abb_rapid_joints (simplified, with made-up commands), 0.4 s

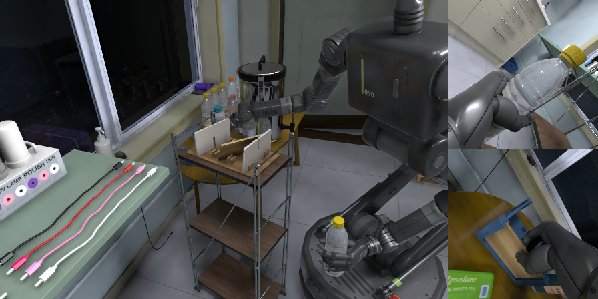R joints -6 34 28 81 24 -38 1, 357 -650 520, -1 -26 -97, 90 -43 11, 0, tips 19 43 121, 21 60 125, 4 56 123, -10 41 66, -22 39 59. L joints -11 1 -30 57 26 62 64, 291 47 474, 74 -67 -1, -67 -74 -3, 27, tips 16 -21 124, 24 -75 128, 4 -51 115, -12 -51 117, -28 -91 108. Torso joints 152. Base. Camera 820 601 1278, -31 -80 -51, -92 39 -6
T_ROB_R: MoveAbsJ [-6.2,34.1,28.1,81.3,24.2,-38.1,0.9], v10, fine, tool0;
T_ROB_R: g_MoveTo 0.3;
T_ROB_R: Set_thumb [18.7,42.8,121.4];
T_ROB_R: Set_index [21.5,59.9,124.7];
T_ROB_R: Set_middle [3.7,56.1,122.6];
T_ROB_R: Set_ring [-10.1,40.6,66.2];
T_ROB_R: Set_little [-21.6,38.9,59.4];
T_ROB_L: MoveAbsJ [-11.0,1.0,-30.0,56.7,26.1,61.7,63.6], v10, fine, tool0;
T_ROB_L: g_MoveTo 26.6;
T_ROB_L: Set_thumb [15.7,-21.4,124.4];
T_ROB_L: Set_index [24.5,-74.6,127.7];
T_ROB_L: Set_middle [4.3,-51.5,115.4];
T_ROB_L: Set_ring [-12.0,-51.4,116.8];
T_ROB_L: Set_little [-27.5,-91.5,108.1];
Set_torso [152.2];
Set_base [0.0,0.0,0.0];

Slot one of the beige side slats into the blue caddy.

T_ROB_R: MoveAbsJ [-6.3,34.3,28.1,81.4,24.7,-38.6,0.9], v10, fine, tool0;
T_ROB_R: g_MoveTo 6.2;
T_ROB_R: Set_thumb [18.8,39.5,121.7];
T_ROB_R: Set_index [21.4,63.1,124.8];
T_ROB_R: Set_middle [3.7,59.7,122.7];
T_ROB_R: Set_ring [-10.2,40.8,66.2];
T_ROB_R: Set_little [-21.5,39.0,59.4];
T_ROB_L: MoveAbsJ [-11.3,1.0,-29.9,57.3,26.2,61.1,63.2], v10, fine, tool0;
T_ROB_L: g_MoveTo 12.0;
T_ROB_L: Set_thumb [16.8,-30.3,123.6];
T_ROB_L: Set_index [24.4,-72.5,127.7];
T_ROB_L: Set_middle [4.6,-48.7,113.1];
T_ROB_L: Set_ring [-11.9,-48.4,115.3];
T_ROB_L: Set_little [-27.5,-92.2,108.3];
Set_base [0.1,0.0,0.0];
